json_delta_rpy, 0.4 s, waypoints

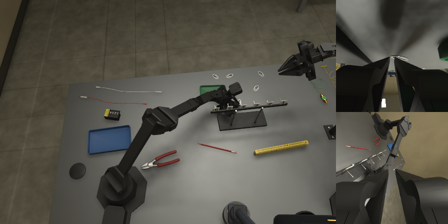R 483 -128 311, -24 89 -40, 36 46 81, 12. L 508 -22 15, 23 -74 -63, 96 30 0, 8. Camera -143 178 1094, 47 11 -87, 11 -99 -7

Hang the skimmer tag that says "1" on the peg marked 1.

{"right": {"position": {"x": 0.1, "y": 0.0, "z": -0.2}}, "left": {"position": {"x": 0.7, "y": 0.6, "z": 0.0}, "rotation": {"roll": 0.0, "pitch": 0.1, "yaw": 0.1}, "grip": 0.03}}
